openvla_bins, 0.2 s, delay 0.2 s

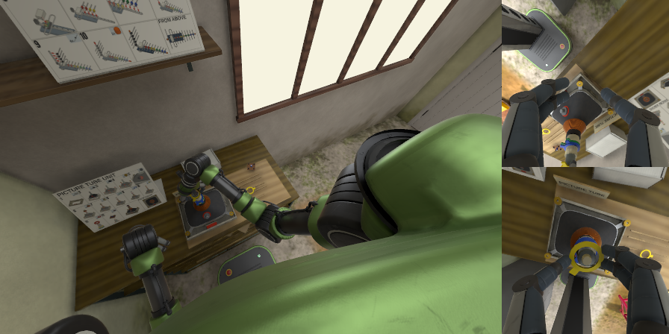R -266 127 790, -11 40 91, 69 -63 36, 42, tips 0 -29 145, 12 31 146, -12 30 146. L -381 306 688, 0 52 85, -92 -34 21, 46, tips 0 31 145, 12 -31 147, -12 -31 146. Base. Camera 1820, 0 -52 -85

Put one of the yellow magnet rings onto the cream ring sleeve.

128 129 129 128 128 128 55 128 128 128 128 128 128 128 128 128 128 128 128 128 128 128 92 128 128 128 128 128 128 128 128 128 128 128 128
